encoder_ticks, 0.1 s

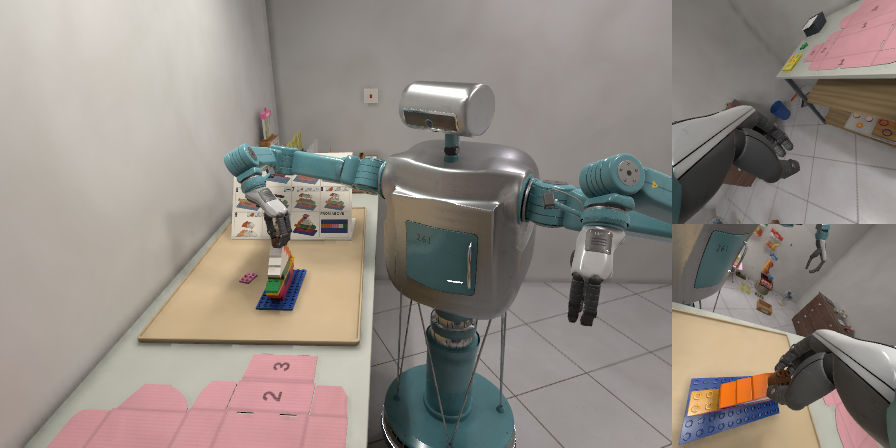R joints 134 82 -106 109 128 -79 -51, 419 -330 162, 1 0 -100, 19 98 0, 23, tips 17 28 124, 22 65 125, 4 67 125. L joints 111 84 -66 132 82 -93 54, 428 350 200, 0 0 -100, -99 -13 0, 16, tips 15 -31 124, 21 -62 125, 4 -63 126. Torso joints 217. Base. Camera 1105 380 617, -73 -55 -40, -59 81 -5
3572,2976,847,3283,3503,1145,1472,23,17,28,124,22,65,125,4,67,125,3311,3000,1296,3548,2983,995,2660,16,15,-31,124,21,-62,125,4,-63,126,217,0,0,2048

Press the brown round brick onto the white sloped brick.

3568,2978,846,3286,3501,1149,1470,8,17,38,122,21,59,123,4,63,124,3310,3001,1296,3548,2983,996,2659,16,16,-31,125,21,-62,125,4,-63,126,217,0,0,2048
